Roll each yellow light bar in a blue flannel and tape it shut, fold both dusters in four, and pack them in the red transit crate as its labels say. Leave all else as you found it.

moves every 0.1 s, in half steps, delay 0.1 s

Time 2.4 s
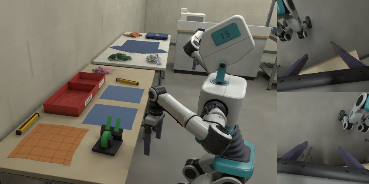C525 R619644686500600500457500410128e589590619 L524672472500600500457500410128e570618414

hold
R500496500 L500496500
R500482500e500482500 L500482500e500482500
R500466500e500464500 L500466500e500464500
R500454500e500456500 L500456500e500456500
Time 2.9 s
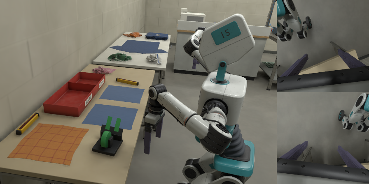C525 R619639686500600500457500410128e589586619 L524667472500600500457500410128e570615414

R500448500e502456500 L500448500e496460500
R500450500e502456500 L500450500e496460500
R500458500e500458500 L500458500e500458500
R500462500e500460500 L500460500e500458500
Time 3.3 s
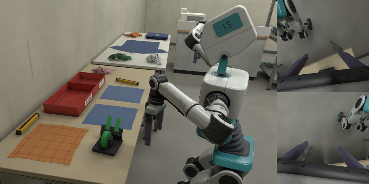C525 R619628686500600500457500410128e589576619 L524657472500600500457500410128e569605414

R500462500e500460500 L500460500e500460500
R500464500e498462500 L500464500e502460500
R500476500e496466500 L500478500e504460500
L500492500
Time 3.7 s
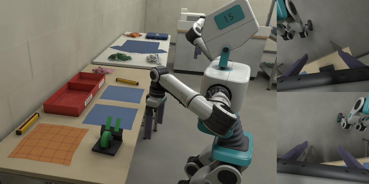C525 R619621686500600500457500410128e589567619 L524649472500600500457500410128e570596414

R500500500
hold
hold
hold
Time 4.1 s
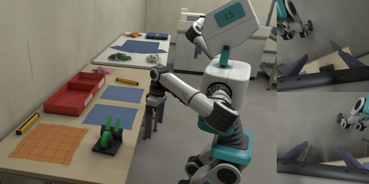C525 R619621686500600500457500410128e589567619 L524649472500600500457500410128e570596414

hold
L500500502
L500502506504500500500
L499504512506498500500
L499504518510496499500e504494502
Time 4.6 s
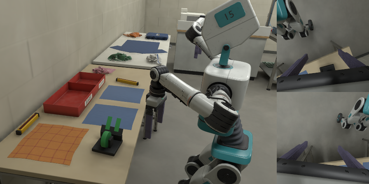C525 R619621686500600500457500410128e589567619 L524650473500600502457502410128e570596414

L500504526512496499500e510488499
L500504532514494501500e510490499
L498506538518494501500e512494497
L496504540522492499500e514492497
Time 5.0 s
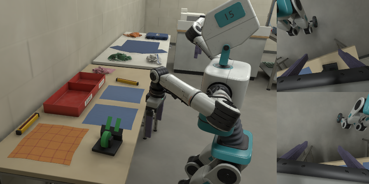C525 R619621686500600500457500410128e589567619 L524651479500599512461510409128e571594414

L497502544526490498500e516490499
L493500551528486500500e518490499
L489496555530484502500e518492499
L485492555532480500500e520488499
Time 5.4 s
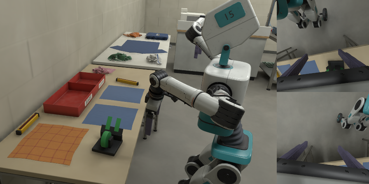C525 R619621686500600500457500410128e589567619 L522651491498594534470531410128e575592414

L481488553534476500500e522484501
L473482552536474502500e524486501
L465474548538470502500e526486500
L456468541540464502500e528486500
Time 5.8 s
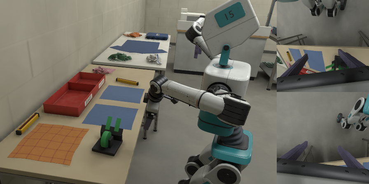C525 R619621686500600500457500410128e589567619 L516647502488582556488555418128e580589414

L448460531542460503500e530486502
L437452522544454503500e530486502
L428446508546448499500e530486502
L421438491552442495500e532484504
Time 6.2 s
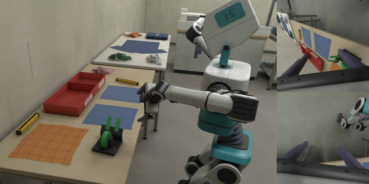C525 R619621686500600500457500410128e589567619 L503637507465560572513579441128e586586414

L416430471556436491500e532484506
L421430457557434484500e530484506
L433436452557440480500e522486507
L445446451555446477500e520486505
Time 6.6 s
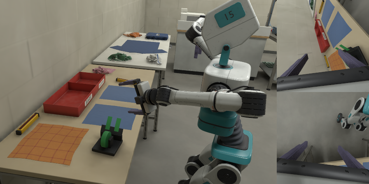C525 R619621686500600500457500410128e589567619 L488624501438537569538591485128e591583415

L455456453552452473500e514488505
L463462456552456471500e512488505
L467468458552460471500e510490505
L473474458552462471500
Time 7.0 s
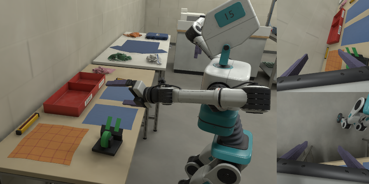C525 R619621686500600500457500410128e589567619 L477614489421526555554572543128e595579417

L477482455552462471500
L479492453552460469500e506492506
L481500449552458467500e504494504
L480510441556454463500e504494504
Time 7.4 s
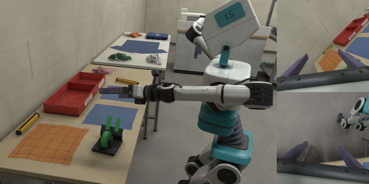C525 R619621686500600500457500410128e589567619 L472611478412527540547535581128e597577419

L484518437556452463500e500496502
L486528429558446460500e496498500
L489540417563438456500e490502499
L497552410565432452500e486508495
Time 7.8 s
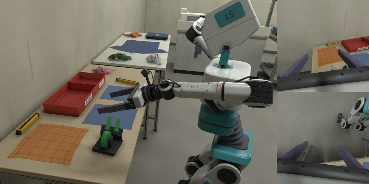C525 R619621686500600500457500410128e589567619 L469617462411542518511482598128e596576419

L507560413559432452500e480510493
L517560425553434457500e477514491
L526558434548436461500e475516491
L535554446540440462500e476514493
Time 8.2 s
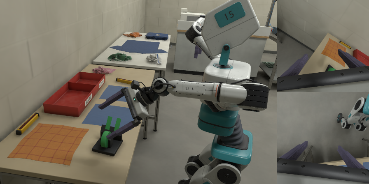C525 R619621686500600500457500410128e589567619 L473631445426567499453450573128e592579417

L539550456536444464500e476514493
L542544467532446466500e478514493
L544538473526452468500e478514495
L545534481524456470500e480514495
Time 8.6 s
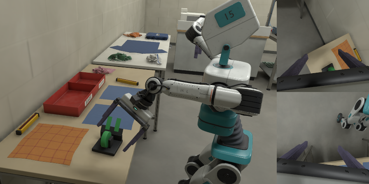C525 R619621686500600500457500410128e589567619 L482641437448585492418453533128e587583416

L543526489520460473500e482514495
L542522493516466473500e482512497
L540518496515470475500e484508499
L536514498513472479500e488508499
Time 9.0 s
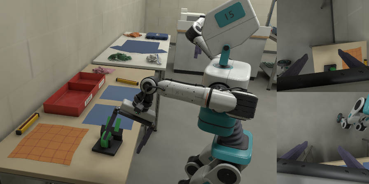C525 R619621686500600500457500410128e589567619 L491646436469595494405469503128e583585415

L530510500511478483500e492510496
L524506503509482485500e490506499
L520504501505486488500e490506499
L514504501504490492500
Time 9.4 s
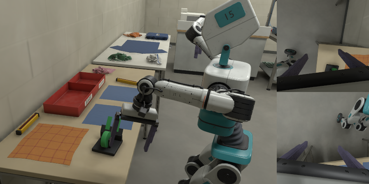C525 R619621686500600500457500410128e589567619 L497647436480598496403480486128e582587414

L508502502502494496500
L504502500
L502500500500500498500
hold
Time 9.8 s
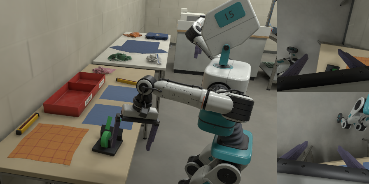C525 R619621686500600500457500410128e589567619 L499647436483598497403483483128e581587414

hold
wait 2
R504500502
R508500504502500498500
R514500505502498494500e494510506
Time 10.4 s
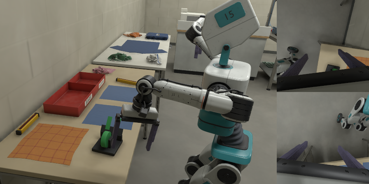C525 R620621687500600500457500410128e589567619 L498647436483599497403483484128e581587414

R518502505502498492500e491516511
R523502509502498492500e493518512
R529500510504498492500e493520514
R535500510503498488500e491522515 L500500500
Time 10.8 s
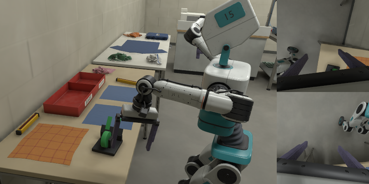C525 R625621688507600502459505409128e587571622 L498647436483598497403483484128e581587414

R539498512505496486500e487526517
R543496511505494484500e487530519
R547492511505494482500e487534521
R551488511505494478500e489538525
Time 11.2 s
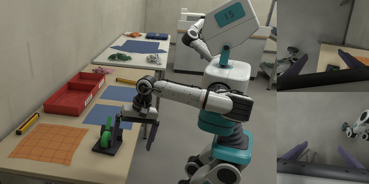C525 R634620691519598506463513408128e584577626 L498648436483599497403483484128e581587414

R553484511503494476500e489542523
R553480509502492472500e489546523
R555472507504490470500e487552523
R553466507504490468500e489556525
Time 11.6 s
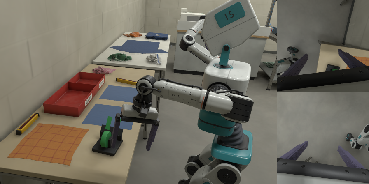C525 R646615693538592511473522406128e582587631 L498647436483598497403483484128e581587414

R550458505502488464500e491562525
R546450501500486460500e496564526
R540442500497486456500e497568524
R532436498495486452500e499572522
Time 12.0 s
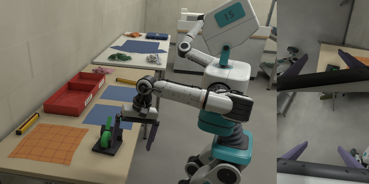C525 R657604693562577516490528404128e581601636 L498648436483598497403483484128e581587414

R522428497493486450500e505574524
R508422494491486446500e509578523
R491418491488484443500e513584519
R475416489486484439500e517586515
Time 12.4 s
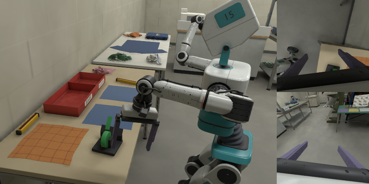C525 R658587692586547521512521403128e583618641 L498647436483598497403483484128e581587414

R457418487484486437500e525586517
R437422486482488433500e533588516
R417432485478490429500e541588516
R405446482476494427500e549586513
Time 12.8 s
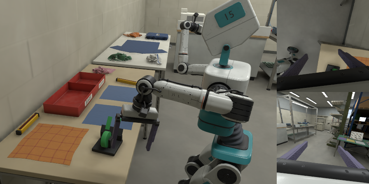C525 R644570689596503527527496404128e589638644 L498648436483599497403483484128e581587414

R399462480474500427500e559584512
R402480476472510428500e571578518
R416496475470522428500e588572525
R438508474470534432500e604560532
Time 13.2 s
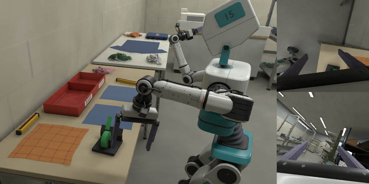C525 R623565684586456526509463408128e605655648 L498648436483599497403483484128e581587414

R464512470474544439500e621542539
R484510469483548445500e627520540
R482502471493544446500e628502536
R451492479500528440500e624486532
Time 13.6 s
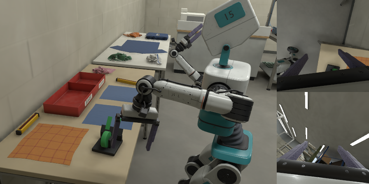C525 R616567677564424508460457419128e633661656 L498647436483599497403483484128e581587414

R389494491501498422500e618472529
R320510505498466402500e604466522
R288538505490446398500e577464515
R291562495484440407500
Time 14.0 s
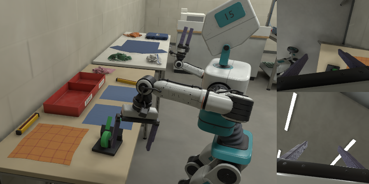C525 R582570677499401514457487411128e655654661 L498647436483598497403483484128e581587414

R313574481485444417500
R336578468485450425500
R359580457490456429500e519468511
R383576449496464432500e517468511
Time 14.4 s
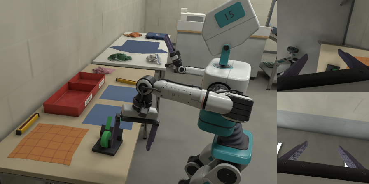C525 R548585671445417514485494401128e659649663 L498647436483598497403483484128e581587414

R405572448500470436500e513464513
R423570451504474438500e511462513
R439574454506478440500e511460513
R458578461508484441500e511458511
